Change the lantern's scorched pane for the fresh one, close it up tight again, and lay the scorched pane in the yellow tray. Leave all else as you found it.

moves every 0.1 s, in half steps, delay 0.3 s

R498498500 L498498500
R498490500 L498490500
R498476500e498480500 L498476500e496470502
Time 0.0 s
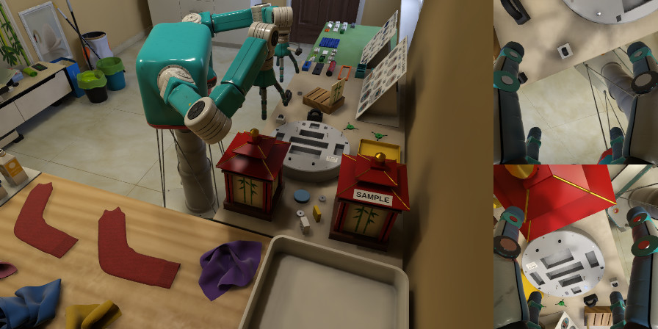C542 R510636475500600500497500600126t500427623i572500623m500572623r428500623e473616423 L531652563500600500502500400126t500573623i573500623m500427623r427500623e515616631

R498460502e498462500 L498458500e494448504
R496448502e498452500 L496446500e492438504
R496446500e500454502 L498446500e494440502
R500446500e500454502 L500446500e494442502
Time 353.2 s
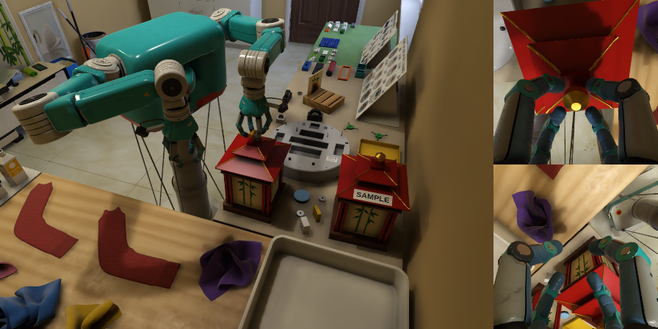C542 R458634408500600500534500594042t500472623i528500623m500527623r473500623e388596399 L503645448499600500542500409036t500525623i524500623m500475624r475500623e518598518

L498496502500384500500
L498498502500384500500
L498496502500382500500
L498496502500382500500
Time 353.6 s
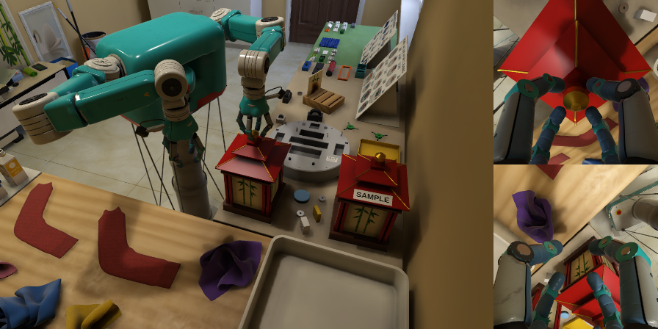C542 R458634408500600500534500594042t500472623i528500623m500527623r473500623e388596399 L503645448500600500597500475036t500525623i524500623m500475624r475500623e518597518

L498496502500390500500
L500496500500432500500
L500496502500476500500
L498496502
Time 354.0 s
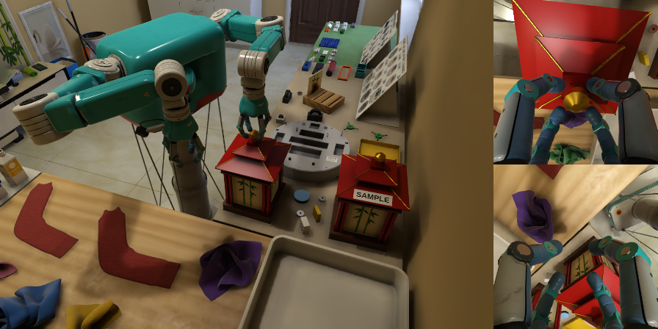C542 R458634408500600500534500594042t500472623i528500623m500527623r473500623e388596399 L503645448500600500581500558036t500525623i524500623m500475624r475500623e518596518

hold
Lt500495500i496500500m500506500r504500500
L498496502500502500500t500488500i489500500m500512500r512500500
L498496502500506500500t500493497i491500497m500510496r509500497
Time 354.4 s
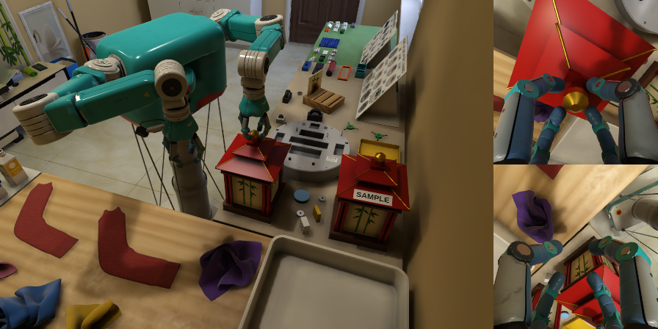C542 R458634408500600500534500594042t500472623i528500623m500527623r473500623e388596399 L503645448500600500560500580036t500525623i524500623m500475624r475500623e518595519

L498496502500508500500t500497500i497500500m500504499r503500500
L498496500500516500500t500494498i494500498m500509497r507500498
L498496502500554500500t500486494i483500492m500520491r519500491
L498496502500594500500t500478488i472500483m500530482r529500482
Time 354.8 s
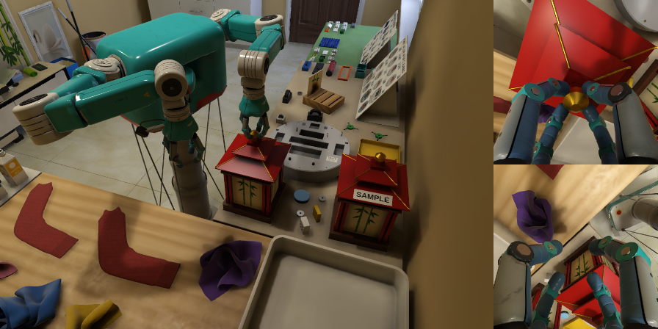C542 R458634408500600500534500594042t500472623i528500623m500527623r473500623e388596399 L503645448500600500562500578025t500519623i518500623m500481624r480500624e518595519

L498496502500610500500t500481490i476500486m500526485r525500485
L498496500500614500500t500482491i478500488m500525486r523500487
L498494500500616500500
L498496502498618500500i478500487
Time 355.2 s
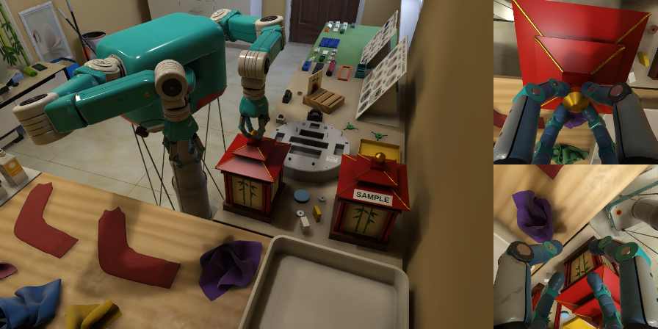C542 R458634408500600500534500594042t500472623i528500623m500527623r473500623e388596399 L503645448500600500592500540022t500517623i517500623m500482624r482500623e518596518

L498496502498616500500
L496496500500614498500
L496496500500614498500t500481490i477500487m500526485r525500486
L496496502500616500500t500483490i478500487m500525486r523500487
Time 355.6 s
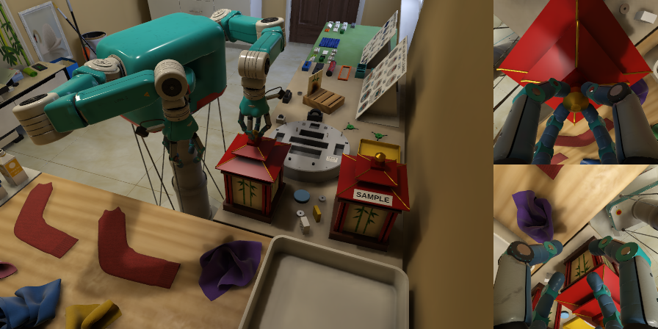C542 R458634408500600500534500594042t500472623i528500623m500527623r473500623e388596399 L503645448499600500590500456022t500517624i517500623m500482624r482500623e518597518

L496496502500616500500t500480489i475500485m500527484r526500485
L496496502500614500500t500478487i472500482m500530480r528500482
L496496502500614500500t500477486i470500480m500533478r531500480
L496496502500616500500
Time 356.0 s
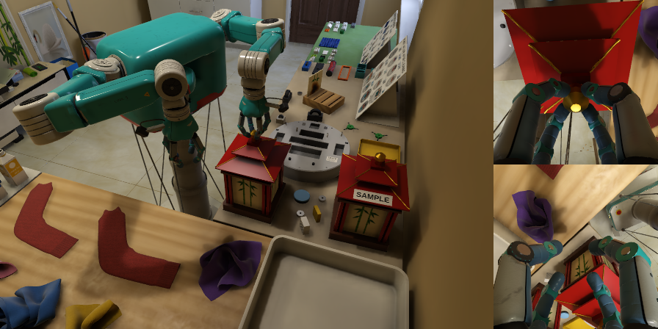C542 R458634408500600500534500594042t500472623i528500623m500527623r473500623e388596399 L503645447500600500525500403022t500517623i517500623m500482624r482500623e518598518

L496496502500616500500
L496496502500616500500
L496494504500616500500
L496494504500612500500
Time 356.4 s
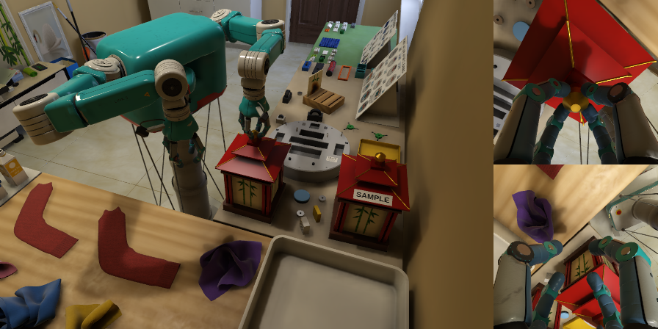C542 R458634408500600500534500594042t500472623i528500623m500527623r473500623e388596399 L503645447500600500443500418021t500517623i517500623m500482624r482500623e518598518

L498496504500594500500
L498496504500574500500
L498494504500564500500
L498494504500560498500
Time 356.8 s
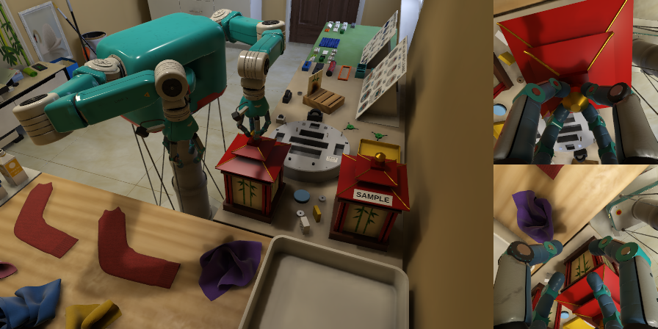C542 R458634408500600500534500594042t500472623i528500623m500527623r473500623e388596399 L503645447500600500401500487021t500517623i517500623m500482624r482500623e518599518

L498496504500560498500
L498494502500560500500
L498494502500558500500
L498496504500558500500
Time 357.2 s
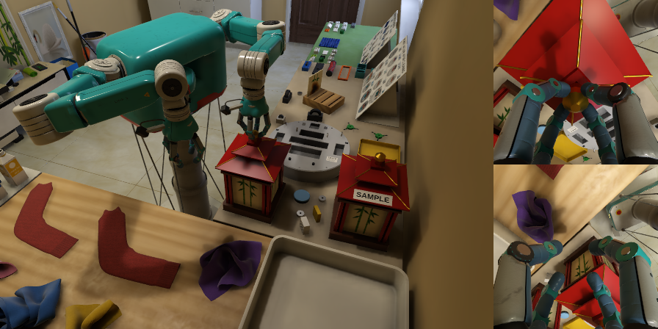C542 R458634408500600500534500594042t500472623i528500623m500527623r473500623e388596399 L503645447500600500406500535021t500517623i517500623m500482624r482500623e518599518

L498496502500558500500
L498494502500558500500
L498494502500560500500
L498496502500560498500
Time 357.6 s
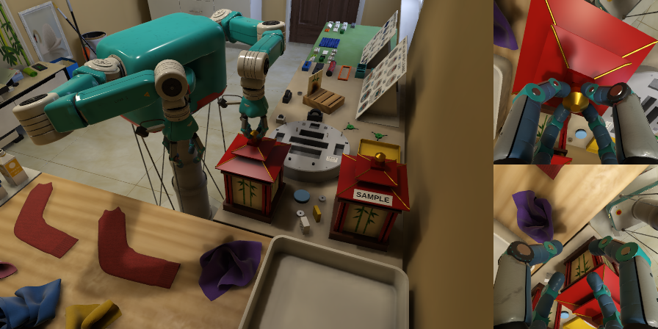C542 R458634408500600500534500594042t500472623i528500623m500527623r473500623e388596399 L503645448500600500430500571021t500517623i517500623m500482624r482500623e518599518

L498496502500560498500
L498494502500556500500
L498496502500544500500
L498496502500530500500
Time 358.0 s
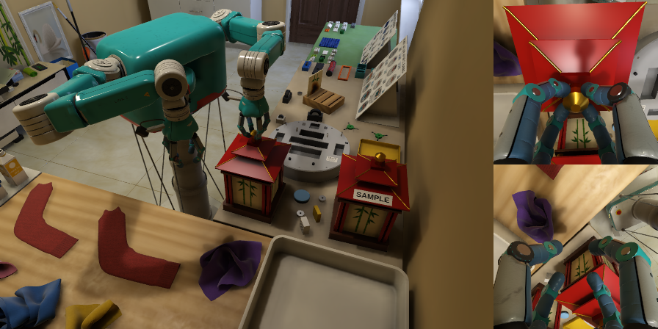C542 R458634408500600500534500594042t500472623i528500623m500527623r473500623e388596399 L503645448500600500467500594021t500517623i517500623m500482624r482500623e518600518

L498496502500486500500
hold
hold
hold
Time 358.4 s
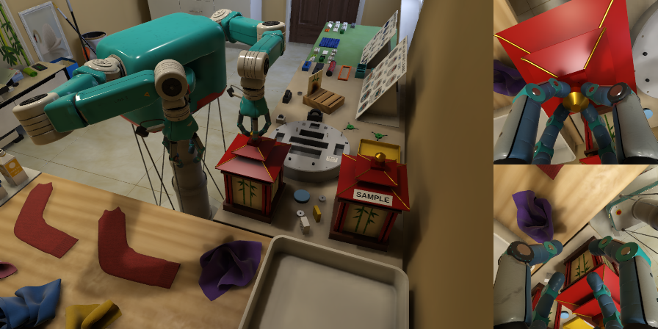C542 R458634408500600500534500594042t500472623i528500623m500527623r473500623e388596399 L503645448500600500491500600021t500517623i517500623m500482624r482500623e518600518

hold
L498496502500498500500t500488494i484500492m500518491r517500492
L498496502500488500500t500500501i499500500m500501500r501500500
L498496502500456500500t500502500i501500500m500499500r499500500
L500498502500426500500t500503500i502500500m500498500r498500500
